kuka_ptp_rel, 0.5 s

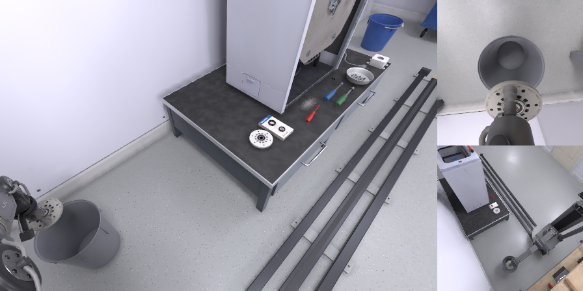R joints 0 64 -2 54 2 62 -2, 697 -12 410, 0 0 -100, 0 100 0, 0. Torso joints 42. Base. Camera 101 -205 1101, 43 -46 -77, -75 -66 -2

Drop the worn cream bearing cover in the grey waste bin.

PTP_REL {A1 -0.23, A2 3.54, A3 0.10, A4 2.58, A5 0.04, A6 -6.11, A7 0.18}
SET_base({forward 0.1, left -0.8, turn_left -0.01})
